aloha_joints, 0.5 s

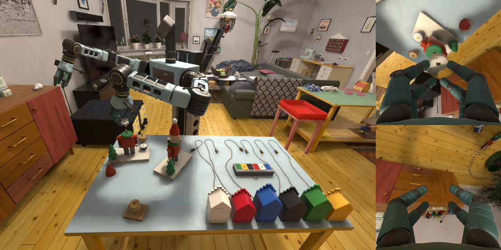R joints 112 69 -93 97 81 -86 -32, 554 -387 303, 45 -12 -88, 47 87 12, 40, tips 18 -28 131, 19 28 131, -19 27 131, -19 -27 131. L joints 89 45 -73 101 -77 93 53, 464 119 239, -3 -28 -96, 100 -9 0, 29, tips 18 22 131, 19 -23 131, -19 -10 127, -19 11 127. Torso joints 632. Base. Camera 782 788 607, -66 -57 -49, -67 74 5
[1.550, 0.781, -1.268, 1.766, -1.348, 1.629, 0.926, 0.26, 0.018, 0.022, 0.131, 0.019, -0.023, 0.131, -0.019, -0.010, 0.127, -0.019, 0.011, 0.127, 1.961, 1.202, -1.622, 1.702, 1.420, -1.504, -0.561, 0.35, 0.018, -0.028, 0.131, 0.019, 0.028, 0.131, -0.019, 0.027, 0.131, -0.019, -0.027, 0.131, 0.632, 0.000, 0.000, 0.000]

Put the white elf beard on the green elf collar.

[1.471, 0.744, -1.315, 1.835, -1.406, 1.540, 0.905, 0.12, 0.018, 0.015, 0.128, 0.019, -0.010, 0.127, -0.019, -0.011, 0.128, -0.019, 0.011, 0.128, 1.963, 1.201, -1.621, 1.700, 1.421, -1.506, -0.562, 0.35, 0.018, -0.028, 0.131, 0.019, 0.028, 0.131, -0.019, 0.028, 0.131, -0.019, -0.027, 0.131, 0.632, 0.000, 0.000, 0.000]
